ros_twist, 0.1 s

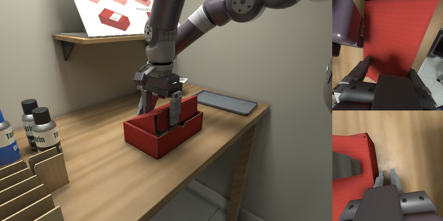R 603 24 44, 3 44 -90, 100 2 4, 19. L 497 55 92, 4 -4 -100, -100 -2 -4, 94. Base. Camera 130 446 347, 60 -68 -41, -75 -67 2

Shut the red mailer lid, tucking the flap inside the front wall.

right_twist: {linear: {x: 0.052, y: -0.046, z: 0.108}, angular: {x: 0.00, y: 0.00, z: 0.00}}
right_gripper: {position: 0.019}
left_twist: {linear: {x: 0.010, y: 0.004, z: 0.001}, angular: {x: 0.01, y: 0.34, z: 0.00}}
left_gripper: {position: 0.094}
cmd_vel: {linear: {x: 0.000, y: 0.000}, angular: {z: 0.00}}
